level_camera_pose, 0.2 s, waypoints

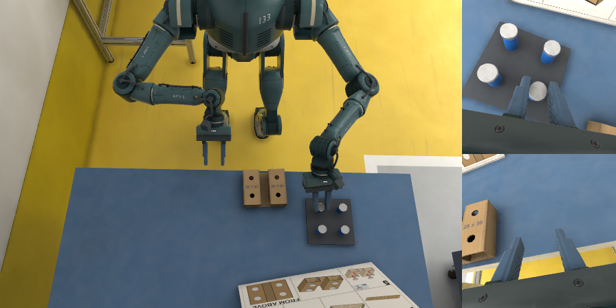R -73 1098 416, -1 58 -82, -100 1 2, 45. L 268 1103 265, 8 76 -64, -99 0 -13, 25. Base. Camera 1162, -1 93 37, 100 2 0
R482774354499558418400501502045 L567776316508576436401500487025 B500500500

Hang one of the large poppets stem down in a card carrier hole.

L567775316508576436401500487014
